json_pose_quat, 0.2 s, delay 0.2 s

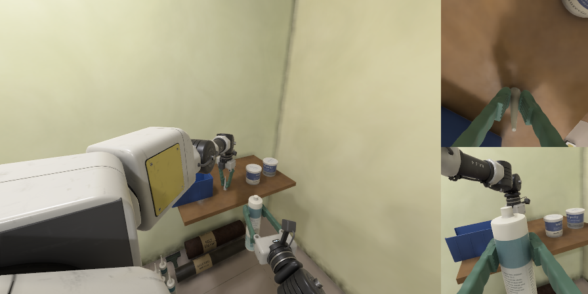R 543 395 186, 34 94 -1, 94 -34 0, 37. L 671 747 34, 0 1 -100, 26 -97 -1, 13. Camera 208 78 604, 50 78 -39, 84 -54 0
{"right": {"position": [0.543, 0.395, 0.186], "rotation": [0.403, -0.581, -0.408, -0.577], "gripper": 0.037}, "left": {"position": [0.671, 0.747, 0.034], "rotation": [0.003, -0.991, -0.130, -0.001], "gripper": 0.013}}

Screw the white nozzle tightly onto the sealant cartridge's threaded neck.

{"right": {"position": [0.543, 0.396, 0.187], "gripper": 0.028}, "left": {"position": [0.670, 0.743, 0.059], "gripper": 0.007}}
